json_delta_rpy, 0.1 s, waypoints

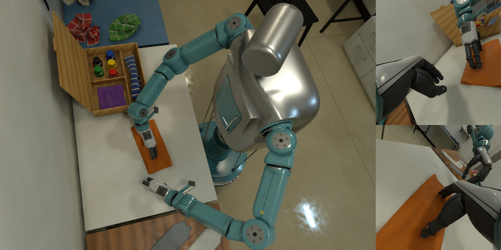R 469 31 20, 0 2 -100, -16 99 2, 96, tips 15 -12 123, 21 106 124, 4 106 125. L 493 221 83, 18 -33 -93, -77 53 -34, 17, tips 15 -31 124, 21 -62 125, 4 -62 125. Base. Camera 531 404 1275, -20 -33 -92, -96 23 12

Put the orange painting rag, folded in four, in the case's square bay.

{"right": {"position": {"x": 0.5, "y": -0.1, "z": -2.3}, "rotation": {"roll": 0.3, "pitch": 0.0, "yaw": 0.0}, "thumb": {"thumb_x": -0.4, "thumb_y": 0.0, "thumb_z": -0.2}, "index": {"index_x": -0.1, "index_y": -0.9, "index_z": 0.2}, "middle": {"middle_x": 0.1, "middle_y": -0.7, "middle_z": -0.1}}, "left": {"position": {"x": -0.5, "y": 0.6, "z": -0.6}, "thumb": {"thumb_x": 0.8, "thumb_y": 0.1, "thumb_z": 0.3}, "index": {"index_x": 0.1, "index_y": -0.7, "index_z": -0.4}, "middle": {"middle_x": -0.2, "middle_y": -0.4, "middle_z": 0.0}}, "base": {"forward": 0.0, "left": 0.1, "turn_left": 0.0}}
